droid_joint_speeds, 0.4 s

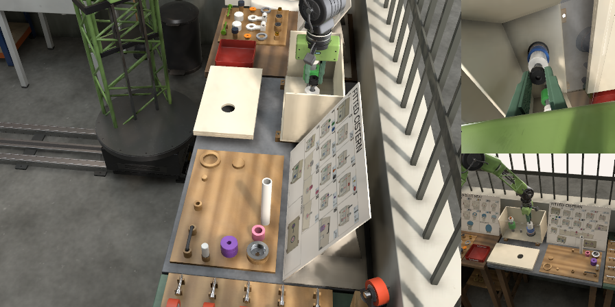R joints -10 51 96 0 33 53, 905 147 960, 1 0 -100, -68 -74 0, 25. Torso joints 783. Base. Camera 1702 -682 1819, -58 39 -71, 58 82 -2

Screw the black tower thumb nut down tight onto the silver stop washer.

[0.00, 0.00, -0.01, -0.01, 0.01, 1.55, 0.81, 0.000, 0.000, 0.000, 0.000]
